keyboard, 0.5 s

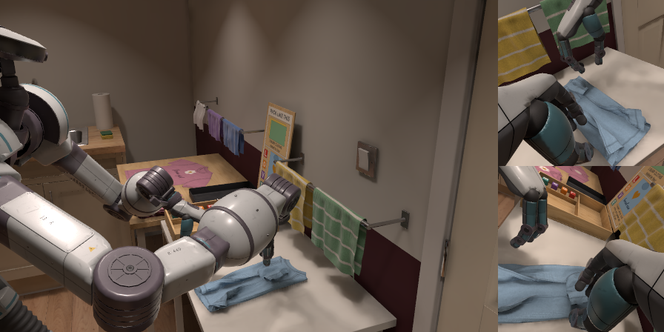R 40 616 1063, -2 100 -5, -2 5 100, 32, tips 21 32 153, 30 84 155, 6 84 155. L -148 636 1111, 8 97 -22, -98 4 -18, 32, tips 21 -31 154, 30 -84 155, 6 -84 155. Base. Camera 1543, 0 31 95, 100 1 0

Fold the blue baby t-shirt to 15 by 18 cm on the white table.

R> a47 f20 s52 i4 e17 j2 L> a4 f10 s4 i2
